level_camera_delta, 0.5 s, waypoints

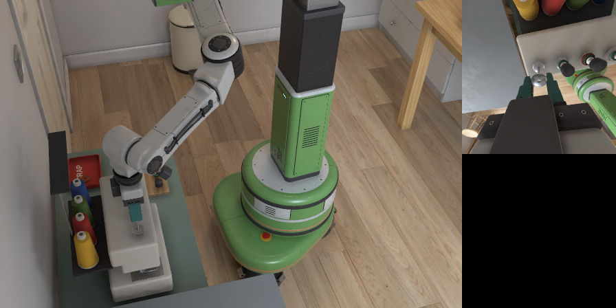R -238 1090 946, 0 100 0, -25 0 97, 31. Base. Camera 2128, 0 69 73, 100 0 0

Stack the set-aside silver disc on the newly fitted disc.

R499511499499500500495 B500500500
